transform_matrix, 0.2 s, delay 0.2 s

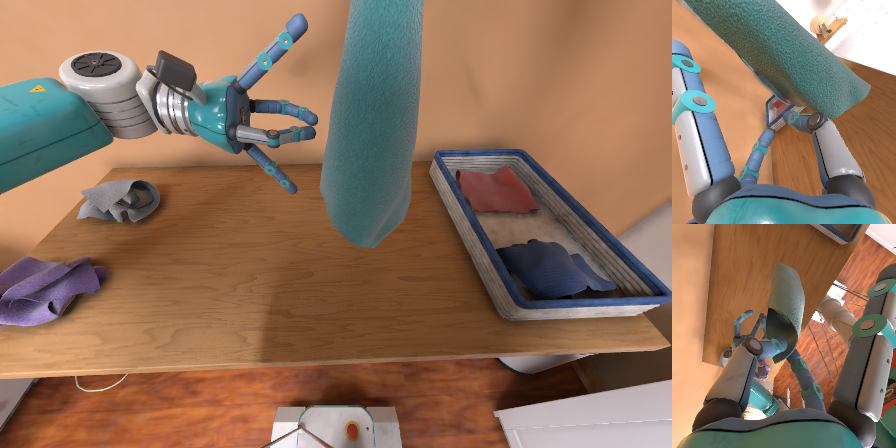R 399 -30 393, 1 0 -100, -95 32 -1, 0, tips 0 -5 121, 98 0 106, 0 9 122, -97 0 107. L 440 37 212, -2 -99 -16, -100 2 1, 20, tips 0 8 123, 98 0 107, 0 -25 123, -99 0 106. Base. Head 0 48. Camera 155 0 353, 67 0 -74, 0 -100 0
right matrix: -0.315 -0.949 0.011 0.399 -0.949 0.315 0.003 -0.030 -0.006 -0.009 -1.000 0.393; gripper: 0.000; thumb: 0.000 -0.005 0.121; index: 0.098 0.000 0.106; middle: 0.000 0.009 0.122; ring: -0.097 0.000 0.107
left matrix: 0.005 -1.000 -0.022 0.440 -0.161 0.021 -0.987 0.037 0.987 0.008 -0.161 0.212; gripper: 0.020; thumb: 0.000 0.008 0.123; index: 0.098 0.000 0.107; middle: 0.000 -0.025 0.123; ring: -0.099 0.000 0.106
base: 0.000 0.000 0.000
head: 0.001 0.838

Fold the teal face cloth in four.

right matrix: -0.165 -0.986 0.010 0.398 -0.986 0.165 0.005 -0.030 -0.007 -0.009 -1.000 0.392; thumb: 0.000 0.002 0.117; index: 0.099 0.000 0.106; middle: 0.000 -0.002 0.116; ring: -0.098 0.000 0.106
left matrix: 0.008 -1.000 -0.004 0.436 -0.139 0.003 -0.990 0.028 0.990 0.008 -0.139 0.211; thumb: 0.000 0.008 0.124; index: 0.099 0.000 0.106
head: 0.002 0.838
